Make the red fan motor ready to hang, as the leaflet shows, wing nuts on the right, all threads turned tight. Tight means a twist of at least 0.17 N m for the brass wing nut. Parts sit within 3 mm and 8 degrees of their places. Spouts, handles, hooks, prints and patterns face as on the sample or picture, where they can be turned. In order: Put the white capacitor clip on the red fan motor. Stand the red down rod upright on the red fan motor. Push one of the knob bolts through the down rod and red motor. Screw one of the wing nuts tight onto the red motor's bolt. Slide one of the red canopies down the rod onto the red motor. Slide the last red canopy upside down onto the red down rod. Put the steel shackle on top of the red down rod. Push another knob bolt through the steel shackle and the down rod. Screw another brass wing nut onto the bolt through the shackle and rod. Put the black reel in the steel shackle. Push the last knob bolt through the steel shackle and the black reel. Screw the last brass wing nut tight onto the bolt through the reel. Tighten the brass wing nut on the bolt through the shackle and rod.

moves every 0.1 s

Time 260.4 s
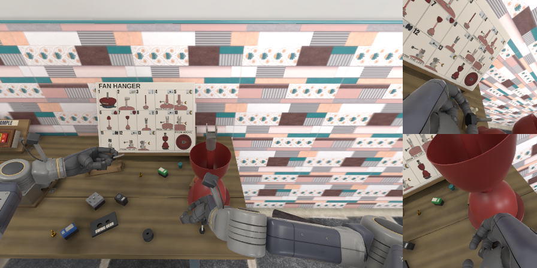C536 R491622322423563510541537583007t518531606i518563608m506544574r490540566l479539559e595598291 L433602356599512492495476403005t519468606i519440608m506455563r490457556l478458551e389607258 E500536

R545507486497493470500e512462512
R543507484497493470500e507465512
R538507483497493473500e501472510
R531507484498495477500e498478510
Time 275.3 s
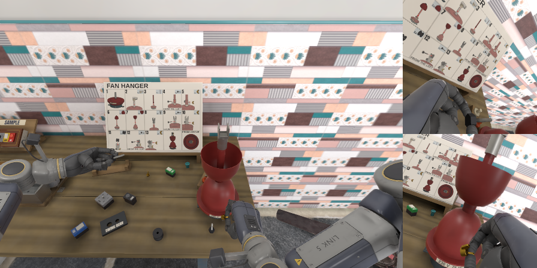C536 R519629323472584546514456589000t517539605i519551607m506545563r490543556l478542551e596568300 L433602356599512492495476403005t517468607i518440608m506455563r490457556l478458551e389607258 E500536

R511491505502499503500e522492484 L515495498499500502500
R520483510503498506500e541489464 L527491497498500504500
R526474515505497509500e551483447 L538487496497500505500
R531467519507496511500e552482431 L548485495497500507500
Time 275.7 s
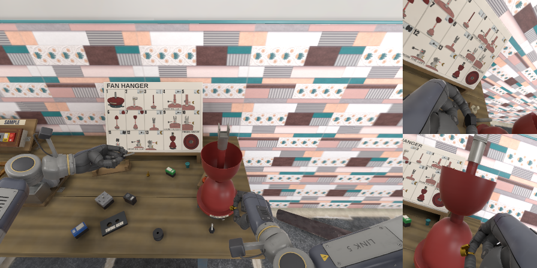C536 R525623327465581548515454588000t517539605i519551607m506545563r490543556l478542551e612563286 L441599355598516492496473404005t517468607i518440608m506455563r490457556l478458551e388606258 E500536

R532463522507495513500e546488420 L554484495497500508500
R530460525508494513500e531495426 L556483495496500508500
R525458528508494514500e520513438 L555482495496500507500
R515458530508494515500e510530458 L555483496496500507500
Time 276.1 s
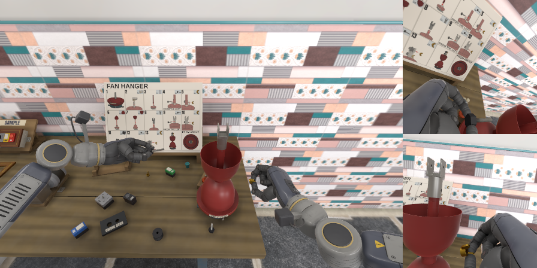C536 R537604340445565553518447583000t517539605i519551607m506545563r490543556l478542551e626562255 L467592353595528490500467406005t517468607i518440608m506455563r490457556l478458551e384596267 E500536

R506459531509494516500e502544479 L555484496496500508500
R494466529509494515500e494551501 L553484496496500507500
R483474525509494514500e488551516 L550485496497499506500
R476483518507496512500 L542489497498499505500
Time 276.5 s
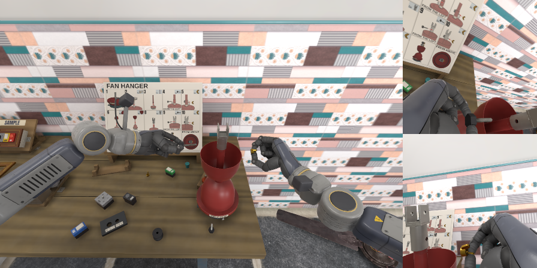C536 R535588352428544554523441578000t517539605i519551607m506545563r490543556l478542551e624580253 L491586352592538488504462407005t517468607i518440608m506455563r490457556l478458551e387579283 E500536

R475491511505498508500 L532492497498500503500
R481496504503499504500 L520495498
R488498500t504513493i503487491 L510498499
L504499499
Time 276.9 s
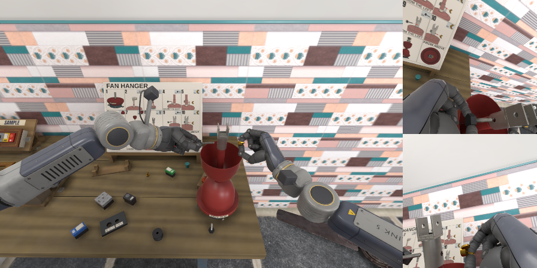C536 R527585356424536554526440575000t517539605i519551607m506545563r490543556l478542551e620589260 L501584351590541487505461408005t517468607i518440608m506455563r490457556l478458551e392573291 E500536

R498499498
hold
hold
hold
Lt502484491
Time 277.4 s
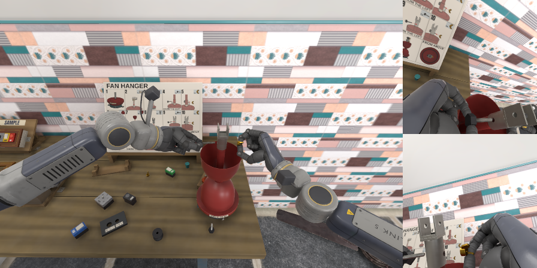C536 R527585356424535554526440575000t518539605i519551607m506545563r490543556l478542551e620589260 L502584351591541488505461408005t517468607i518440608m506455563r490457556l478458551e392573291 E500536

R499500499 L498500498
R498500498
L498500499
R499499499
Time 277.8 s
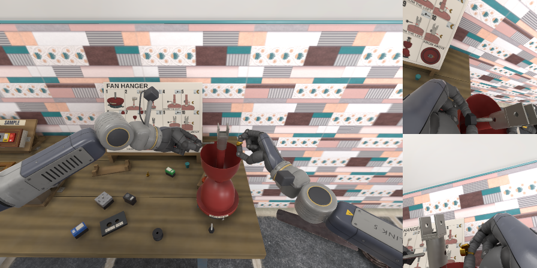C536 R526585355424535554526440575000t518539605i519551607m506545563r490543556l478542551e619589260 L501584351591541487505461408005t518468607i518440608m506455563r490457556l478458551e392574291 E500536

hold
L500499499
L501499499500501501500
L504500500500504502500
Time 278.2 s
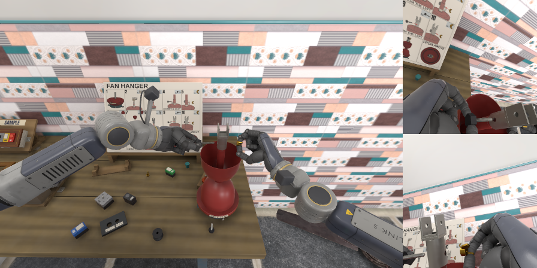C536 R526585356424535554526440575000t518539605i519551607m506545563r490543556l478542551e619589261 L501584351590541486504461408005t518468607i518440608m506455563r490457556l478458551e392574291 E500536

L505500501500505502500
L504500500e503497504
L502500500
L502499500501500500500
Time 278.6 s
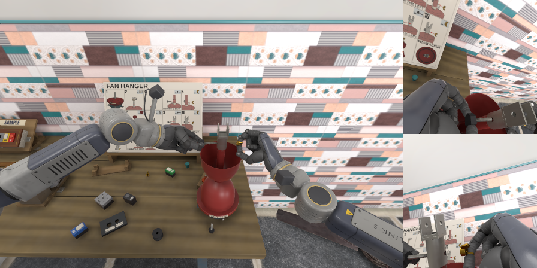C536 R526585355424535554526440575000t518539605i519551607m506545563r490543556l478542551e619589260 L503584352589543483501461408005t518468607i518440608m506455563r490457556l478458551e394573293 E500536

hold
L501498498501500500500
hold
L500499498501500500500
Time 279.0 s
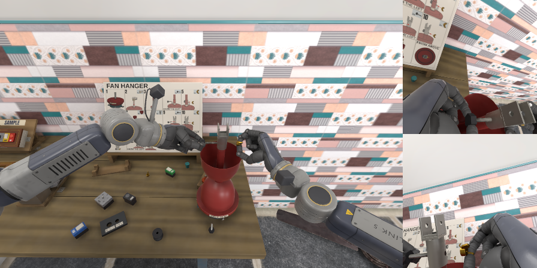C536 R526585355424535554526440575000t518539605i519551607m506545563r490543556l478542551e619589260 L503584351589543483501462408005t518468607i518440608m506455563r490457556l478458551e394572293 E500536

L500500498
L500501499
L500501500501500500500
L501499500
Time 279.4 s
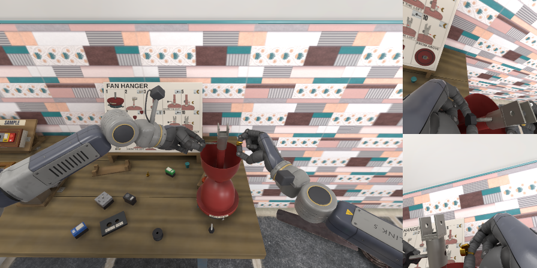C536 R526585355424535554526440575000t518539605i519551607m506545563r490543556l478542551e619589260 L504584352589543484501463407005t518468607i518440608m506455563r490457556l478458551e394573293 E500536

L502498499502500500500
L503499499503500500500
L503500498503500500500
L501499498
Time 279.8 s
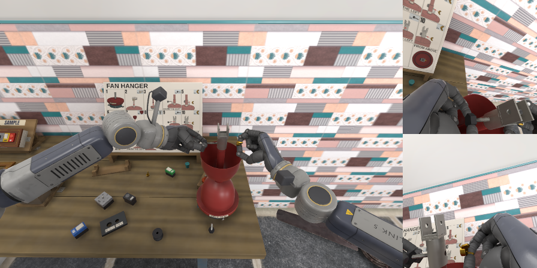C536 R526585355424535554526440575000t518539605i519551607m506545563r490543556l478542551e619589260 L505584351589544485501466406005t518468607i518440608m506455563r490457556l478458551e394573293 E500536

hold
hold
hold
L503500499507500500500
L506500500513500500500
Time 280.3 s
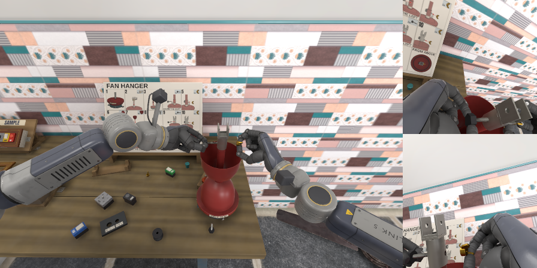C536 R526585355424535554526440575000t518539605i519551607m506545563r490543556l478542551e619589260 L506584352589545488501473404005t518468607i518440608m506455563r490457556l478458551e394573293 E500536

L507500500516500500500e500503499
L507499499515500500500
L507499498504500500500
L507499499492500500500
